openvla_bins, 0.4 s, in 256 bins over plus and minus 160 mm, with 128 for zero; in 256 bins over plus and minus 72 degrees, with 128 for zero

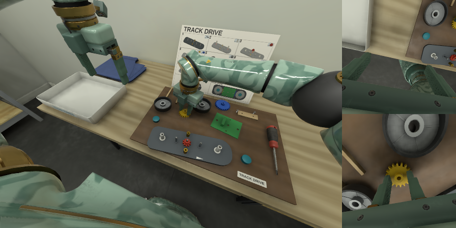R 64 -18 517, 0 62 78, 75 51 -41, 32. L -187 -114 335, 0 63 78, 93 28 -23, 110. Base. Camera 425, 0 -63 -78

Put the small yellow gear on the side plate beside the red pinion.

128 129 128 128 128 128 0 128 128 128 128 128 128 255 128 128 128
